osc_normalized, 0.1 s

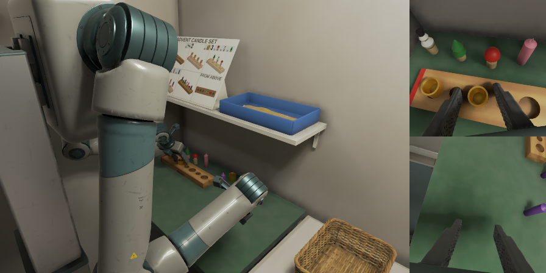R 336 -213 97, 18 47 -87, 98 1 21, 59. L 544 297 51, 55 18 -82, 32 -95 1, 58. Base. Camera -149 -649 705, 61 68 -41, 74 -67 0

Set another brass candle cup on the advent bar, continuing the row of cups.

[0.000, 0.000, 0.000, 0.000, 0.000, 0.000, 0.08, -0.008, -0.005, 0.044, 0.000, 0.000, 0.000, 0.10, 0.000, 0.000, 0.000]
